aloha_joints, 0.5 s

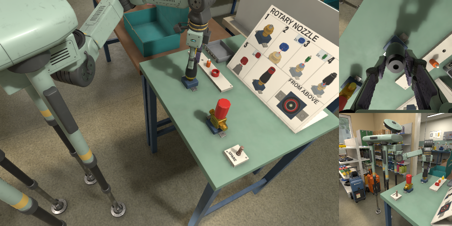R joints -28 102 70 110 72 104 160, 605 -211 975, 1 0 -100, 92 39 1, 36. Torso joints 618. Base. Camera 22 -611 1543, 46 40 -79, 69 -72 4
[-0.484, 1.788, 1.228, 1.921, 1.248, 1.811, 2.801, 0.30, 0.618, 0.000, 0.000, 0.000]

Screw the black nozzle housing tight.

[-0.498, 1.825, 1.253, 1.918, 1.223, 1.777, 2.484, 0.38, 0.618, 0.000, 0.000, 0.000]
